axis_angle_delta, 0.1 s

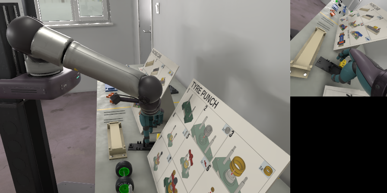R 508 -162 53, 0 0 -100, -9 100 0, 57, tips 15 11 125, 24 83 125, 6 83 125, -9 40 66, -21 39 60. Base. Camera 631 -906 482, -16 92 -35, 99 16 -3

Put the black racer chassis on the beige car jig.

position: -0.1 0.2 -2.7; gripper: 5.2; thumb: 0.0 0.5 0.0; index: 0.0 -0.5 0.0; middle: 0.0 -0.5 0.0; ring: 0.0 0.0 0.0; little: 0.0 0.0 0.0
base: 0.0 0.0 0.0
